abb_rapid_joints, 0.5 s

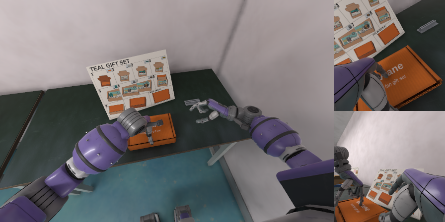R joints 18 43 -13 78 136 -59 -72, 421 -212 151, 8 80 -59, 71 37 60, 30, tips 15 15 125, 15 79 125, 6 43 74, -10 40 66. L joints 42 22 -56 105 18 -83 61, 399 5 88, -23 -13 -96, -97 2 23, 57, tips 15 1 124, 15 -98 125, 6 -43 74, -10 -40 66. Torso joints 504. Base. Head -11 53. Camera 114 -15 640, 58 -12 -80, -20 -98 0
T_ROB_R: MoveAbsJ [17.5,42.7,-13.1,77.9,136.0,-58.6,-71.9], vmax, fine, tool0;
T_ROB_R: g_MoveTo 30.4;
T_ROB_R: Set_thumb [15.3,15.5,124.5];
T_ROB_R: Set_index [14.9,78.6,125.3];
T_ROB_R: Set_middle [6.5,43.2,74.1];
T_ROB_R: Set_ring [-10.0,39.8,65.7];
T_ROB_L: MoveAbsJ [41.5,21.6,-55.7,105.3,17.6,-83.0,60.5], vmax, fine, tool0;
T_ROB_L: g_MoveTo 56.6;
T_ROB_L: Set_thumb [15.2,0.7,124.1];
T_ROB_L: Set_index [15.2,-98.3,124.6];
T_ROB_L: Set_middle [6.4,-43.5,74.1];
T_ROB_L: Set_ring [-9.9,-40.5,66.1];
Set_torso [504.0];
Set_base [0.0,0.0,0.0];
Set_head [-11.5,53.4];

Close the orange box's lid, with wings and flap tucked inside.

T_ROB_R: g_MoveTo 30.5;
T_ROB_R: Set_thumb [15.0,14.8,124.5];
T_ROB_R: Set_index [14.9,78.2,125.4];
T_ROB_R: Set_middle [6.5,43.2,73.4];
T_ROB_R: Set_ring [-10.0,40.3,65.2];
T_ROB_L: MoveAbsJ [42.5,22.2,-54.3,109.1,19.4,-87.1,60.5], vmax, fine, tool0;
T_ROB_L: g_MoveTo 52.8;
T_ROB_L: Set_thumb [15.3,1.3,124.1];
T_ROB_L: Set_index [14.4,-90.6,126.0];
T_ROB_L: Set_middle [6.4,-43.5,74.2];
T_ROB_L: Set_ring [-9.9,-40.5,65.5];
Set_base [0.2,0.2,0.0];
Set_head [-11.5,53.3];
